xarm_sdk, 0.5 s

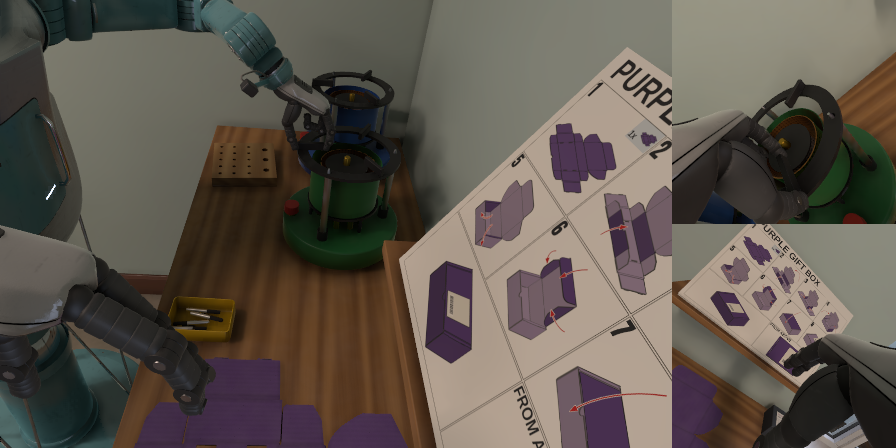R 523 -408 445, 29 0 -96, 96 0 29, 96, tips 15 -12 123, 21 106 124, 4 106 125. L 551 265 233, 4 0 -100, -98 -21 -4, 26, tips 14 -22 123, 15 -81 125, 6 -45 63. Base. Camera 654 -555 710, -3 78 -63, 99 12 10
right.set_servo_cartesian([523.4, -407.7, 445.4, 162.9, -0.1, 90.1])
right.set_gripper_position(850)
right.move_thumb(15.0, -12.0, 123.1)
right.move_index(21.2, 105.6, 124.3)
right.move_middle(4.1, 106.3, 125.3)
left.set_servo_cartesian([550.9, 265.1, 233.4, -177.8, -0.6, -77.7])
left.set_gripper_position(234)
left.move_thumb(14.2, -21.6, 123.4)
left.move_index(14.9, -81.5, 125.0)
left.move_middle(6.3, -44.7, 63.2)
base.move(0.0, 0.0, 0.0)

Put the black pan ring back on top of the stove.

right.set_servo_cartesian([523.4, -407.8, 445.3, 162.9, -0.1, 90.1])
left.set_servo_cartesian([550.4, 264.9, 232.4, -177.6, -0.6, -77.6])
left.set_gripper_position(319)
left.move_thumb(13.8, -13.6, 123.4)
left.move_index(14.5, -89.8, 125.0)
left.move_middle(6.3, -44.6, 65.2)
base.move(-0.1, 0.1, 0.0)
